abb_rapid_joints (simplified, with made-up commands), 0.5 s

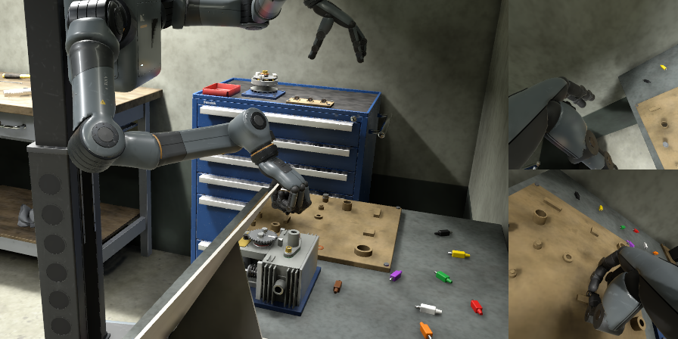R joints 8 44 -41 114 2 -78 79, 516 -228 21, 0 2 -100, 90 -44 -1, 0, tips 16 36 107, 25 55 109, 6 45 67, -13 41 60. L joints 81 39 -57 104 55 -95 74, 606 -12 363, 0 0 -100, -100 0 0, 96, tips 17 13 122, 29 -106 123, 6 -107 125, -18 -107 121. Torso joints 746. Base. Camera 523 -1417 522, -7 95 -32, 99 9 4
T_ROB_R: MoveAbsJ [8.4,44.1,-40.6,114.1,2.5,-78.3,78.6], v10, fine, tool0;
T_ROB_R: g_MoveTo 0.0;
T_ROB_R: Set_thumb [16.5,35.5,107.4];
T_ROB_R: Set_index [24.6,55.0,109.4];
T_ROB_R: Set_middle [5.6,44.7,66.8];
T_ROB_R: Set_ring [-13.4,41.5,59.8];
T_ROB_L: MoveAbsJ [80.5,39.1,-56.9,103.6,54.7,-95.0,73.6], v10, fine, tool0;
T_ROB_L: g_MoveTo 96.0;
T_ROB_L: Set_thumb [16.9,12.6,122.0];
T_ROB_L: Set_index [29.1,-106.0,123.5];
T_ROB_L: Set_middle [5.6,-106.9,124.6];
T_ROB_L: Set_ring [-18.0,-107.0,121.0];
Set_torso [745.6];
Set_base [0.0,0.0,0.0];

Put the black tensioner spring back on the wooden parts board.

T_ROB_R: MoveAbsJ [8.8,43.9,-42.0,113.5,1.4,-78.4,78.3], v20, fine, tool0;
T_ROB_R: Set_thumb [17.7,38.0,106.2];
T_ROB_R: Set_index [24.7,52.6,107.8];
T_ROB_R: Set_middle [5.6,44.7,66.9];
T_ROB_R: Set_ring [-13.4,41.5,59.6];
